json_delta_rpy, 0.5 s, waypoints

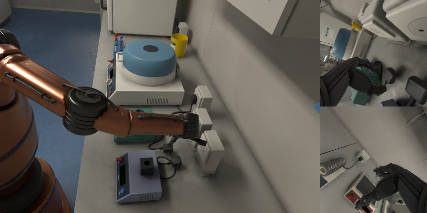R 498 99 354, 0 0 -100, 100 0 0, 81, tips 13 -10 103, 18 89 104, 3 90 105, -11 90 102. L 86 709 86, -4 -22 -97, 99 -16 0, 49, tips 13 -9 104, 20 -70 105, 5 -70 105, -9 -34 56. Camera 643 514 730, -75 19 -64, 15 98 12

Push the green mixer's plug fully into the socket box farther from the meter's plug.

{"right": {"position": {"x": 0.2, "y": 0.0, "z": -0.2}}, "left": {"position": {"x": -1.9, "y": 1.7, "z": -49.7}, "rotation": {"roll": 0.3, "pitch": -0.2, "yaw": -0.2}, "grip": 0.61, "thumb": {"thumb_x": 0.1, "thumb_y": 0.3, "thumb_z": 0.0}, "index": {"index_x": 0.0, "index_y": -0.2, "index_z": 0.0}, "middle": {"middle_x": 0.0, "middle_y": -0.2, "middle_z": 0.0}, "ring": {"ring_x": 0.0, "ring_y": -0.2, "ring_z": -0.5}}}
